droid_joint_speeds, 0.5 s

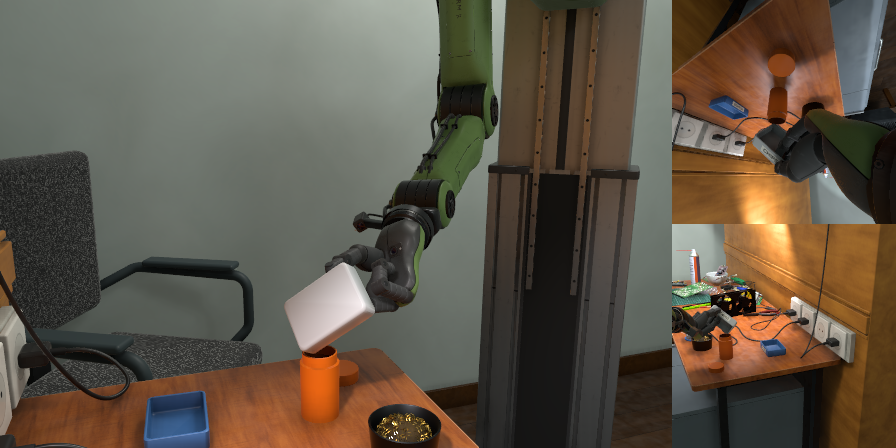R joints -4 -4 75 0 -158, 552 -159 147, 93 -25 26, 34 36 -87, 0, tips 16 39 124, 24 58 126, 6 51 125, -10 43 56. Torso joints 861. Camera 1073 99 323, -88 -44 -20, -45 90 0

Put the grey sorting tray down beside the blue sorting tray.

[0.01, 0.05, 0.18, -0.23, 0.70, 1.00, 0.000, 0.000, 0.000, 0.000, 0.000, 0.000, 0.000, 0.000, 0.000, 0.000, 0.000, 0.000, 0.000]
